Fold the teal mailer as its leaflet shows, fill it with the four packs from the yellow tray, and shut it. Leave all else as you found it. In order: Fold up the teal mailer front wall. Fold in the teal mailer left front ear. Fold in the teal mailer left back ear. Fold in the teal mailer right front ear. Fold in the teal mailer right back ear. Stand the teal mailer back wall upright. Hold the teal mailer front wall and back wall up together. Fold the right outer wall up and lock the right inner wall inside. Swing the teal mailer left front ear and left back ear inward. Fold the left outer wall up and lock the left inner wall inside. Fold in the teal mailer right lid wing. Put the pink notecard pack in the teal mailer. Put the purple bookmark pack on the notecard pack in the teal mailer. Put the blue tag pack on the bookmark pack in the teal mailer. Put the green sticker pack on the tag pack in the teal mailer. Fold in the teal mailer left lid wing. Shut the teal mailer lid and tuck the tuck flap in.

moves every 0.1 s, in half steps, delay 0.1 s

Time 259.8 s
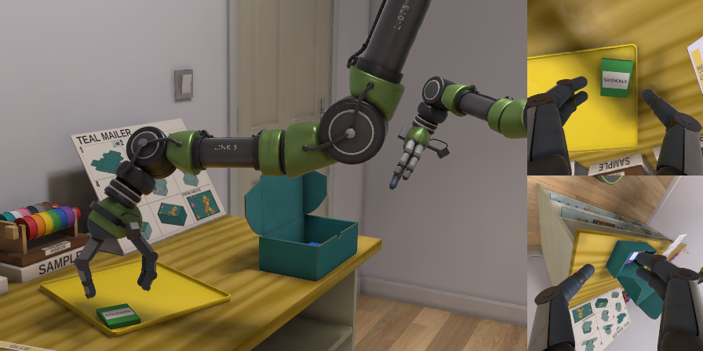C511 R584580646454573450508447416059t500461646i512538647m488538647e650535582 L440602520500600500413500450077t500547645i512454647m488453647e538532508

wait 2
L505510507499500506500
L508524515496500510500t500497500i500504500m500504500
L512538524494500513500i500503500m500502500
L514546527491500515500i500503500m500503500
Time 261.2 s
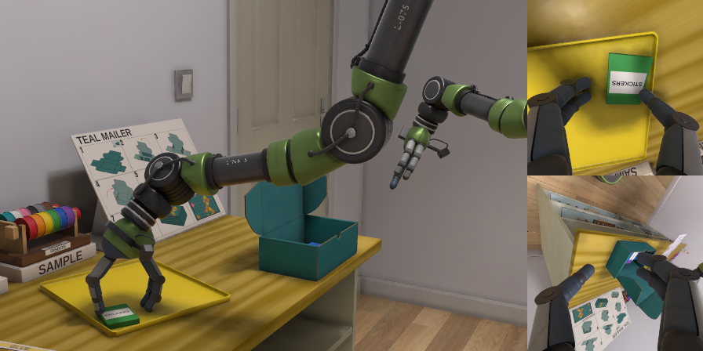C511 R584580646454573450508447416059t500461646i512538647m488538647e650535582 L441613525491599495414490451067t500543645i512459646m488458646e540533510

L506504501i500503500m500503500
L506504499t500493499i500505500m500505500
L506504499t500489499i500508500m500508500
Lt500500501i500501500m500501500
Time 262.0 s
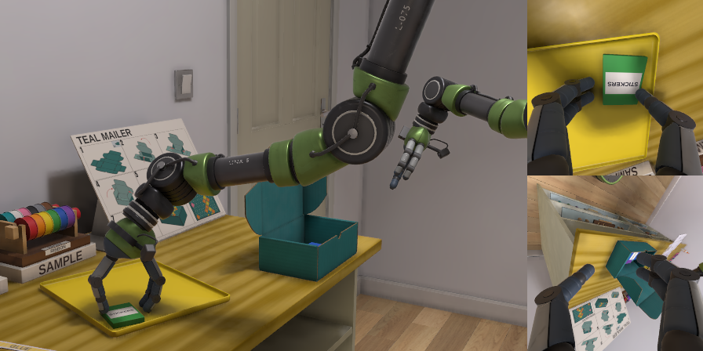C511 R584580646454573450508447416059t500461646i512538647m488538647e650535582 L442613525491599495414490451059t500539646i512463647m488462647e540533510

L491506492i500499500
Li500501500
L503508496503500494500
Lt500498500m500501500
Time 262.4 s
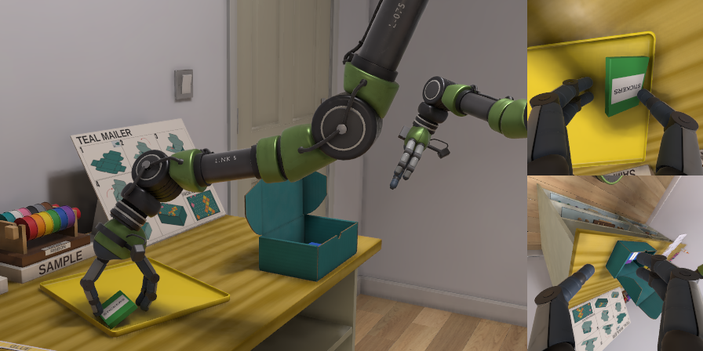C511 R584580646454573450508447416059t500461646i512538647m488538647e650535582 L440613524498600499413498450063t500541645i512461647m488462647e536531510

Lt500493500i500503500m500504500
Lt500492500i500504500m500505500
Lt500493500
Lt500493500i500505500m500505500
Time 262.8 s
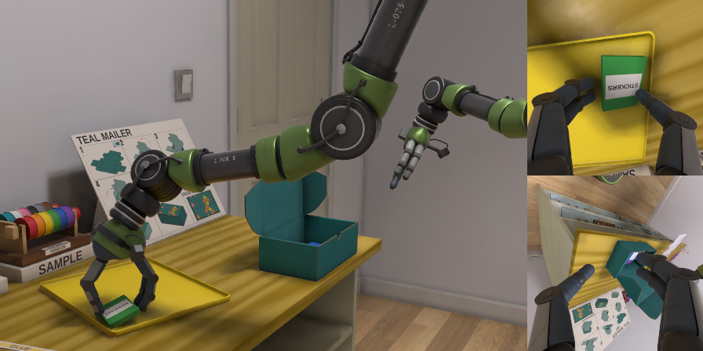C511 R584580646454573450508447416059t500461646i512538647m488538647e650535582 L440613524498600499413498450054t500536645i512464647m488465647e535531510

L504508499t500502501i500499500m500498500
Lt500499501i500501500m500501500
Li500501500
Li500501500m500501500
Lt500496500i500504500m500504500
Lt500492499i500506499m500506499
Lt500490498i500508498m500508498
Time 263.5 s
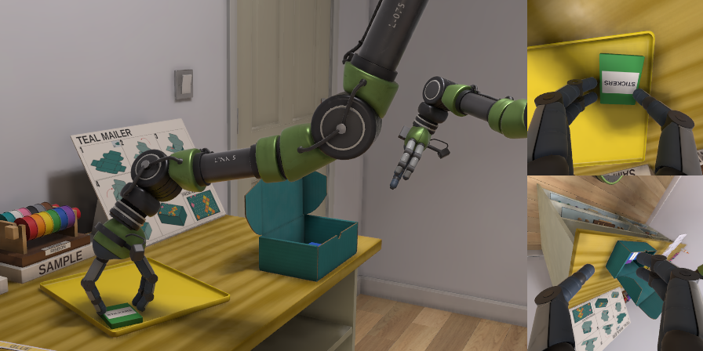C511 R584580646454573450508447416059t500461646i512538647m488538647e650535582 L440613524498600499413498450050t500534645i512467647m488468647e535531510

Lt500490499i500507499m500507499
Lt500495500i500503500m500503500
L509502497
L509494495i500503500
L510478491t500495500
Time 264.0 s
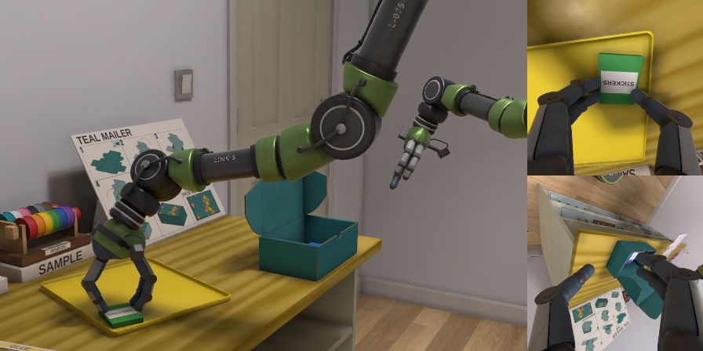C511 R584580646454573450508447416059t500461646i512538647m488538647e650535582 L440612524498600499413498450043t500531644i512471646m488472646e535531510

L510460488i500504499m500503499
L511448486t500497500i500502500m500502500
L510450488t500504501i500497501m500496501
L508462491t500505501i500496501m500496501
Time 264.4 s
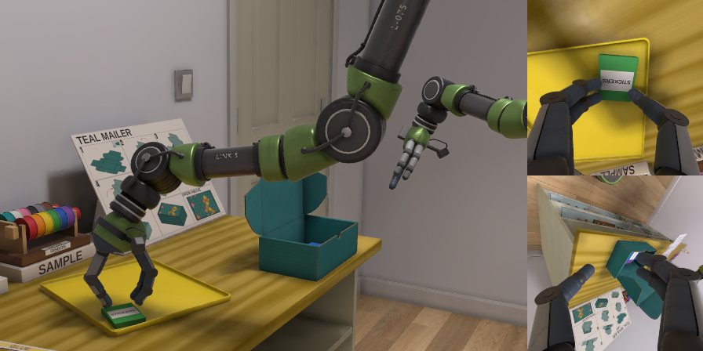C511 R584580646454573450508447416059t500461646i512538647m488538647e650535582 L441608522499600500413499450035t500526644i512474646m488474646e538532509

L505478495i500497500
hold
hold
hold
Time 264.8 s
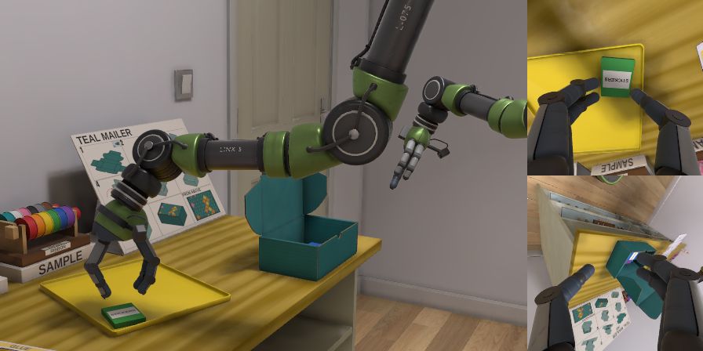C511 R584580646454573450508447416059t500461646i512538647m488538647e650535582 L442604521499600500413500450044t500531645i512470647m488470647e540533509

L500498498
L501498496
hold
hold
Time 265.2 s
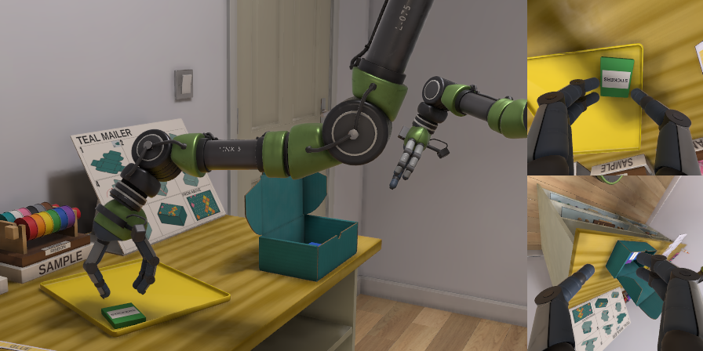C511 R584580646454573450508447416059t500461646i512538647m488538647e650535582 L442604521500600500413500450044t500531645i512470647m488470647e540533509

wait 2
L500498498t500504500i500496500m500496500
L500496498
L501496496m500496500
L499496496t500504500i500496500m500495500
